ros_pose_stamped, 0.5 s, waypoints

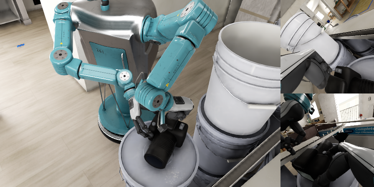R 454 346 802, -3 83 -55, 100 -1 -6, 92, tips 17 -8 124, 21 100 125, 4 98 125. L 440 441 868, -23 2 -97, 67 -72 -17, 0, tips 21 -44 80, 18 -48 125, 6 -43 74. Camera 956 490 1475, -66 -27 -70, -38 93 0
right_pose: {position: {x: 0.4536, y: 0.3463, z: 0.8019}, orientation: {x: -0.636, y: -0.609, z: -0.318, w: 0.352}}
right_gripper: {position: 0.0918}
right_thumb: {thumb_x: 0.0172, thumb_y: -0.0078, thumb_z: 0.1240}
right_index: {index_x: 0.0214, index_y: 0.0997, index_z: 0.1255}
right_middle: {middle_x: 0.0041, middle_y: 0.0985, middle_z: 0.1252}
left_pose: {position: {x: 0.4400, y: 0.4413, z: 0.8684}, orientation: {x: -0.921, y: -0.371, z: 0.105, w: 0.051}}
left_gripper: {position: 0.0000}
left_thumb: {thumb_x: 0.0206, thumb_y: -0.0439, thumb_z: 0.0803}
left_index: {index_x: 0.0177, index_y: -0.0476, index_z: 0.1245}
left_middle: {middle_x: 0.0059, middle_y: -0.0433, middle_z: 0.0744}

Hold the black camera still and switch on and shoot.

right_pose: {position: {x: 0.4540, y: 0.3468, z: 0.7995}, orientation: {x: -0.637, y: -0.609, z: -0.318, w: 0.350}}
right_gripper: {position: 0.0715}
right_thumb: {thumb_x: 0.0160, thumb_y: 0.0171, thumb_z: 0.1264}
right_index: {index_x: 0.0204, index_y: 0.0858, index_z: 0.1275}
right_middle: {middle_x: 0.0044, middle_y: 0.0900, middle_z: 0.1252}
left_pose: {position: {x: 0.4399, y: 0.4415, z: 0.8628}, orientation: {x: -0.921, y: -0.371, z: 0.105, w: 0.051}}
left_thumb: {thumb_x: 0.0206, thumb_y: -0.0440, thumb_z: 0.0802}
left_index: {index_x: 0.0173, index_y: -0.0485, index_z: 0.1242}
left_middle: {middle_x: 0.0059, middle_y: -0.0433, middle_z: 0.0743}
